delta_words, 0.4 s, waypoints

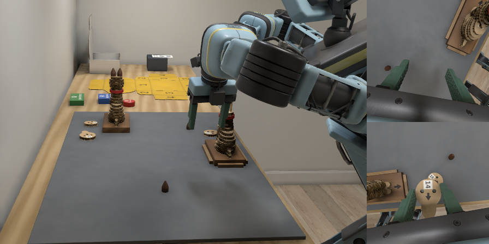R 128 368 1486, -30 95 -6, -22 0 98, 45. L 74 354 1142, -8 96 25, 95 0 30, 70. Base. Camera 515, 1 30 96, 100 -4 0

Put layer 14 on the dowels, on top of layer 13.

R right 3 up 38 near 58 ccw 34 close 9 L right 0 tipaway 0 B500500500
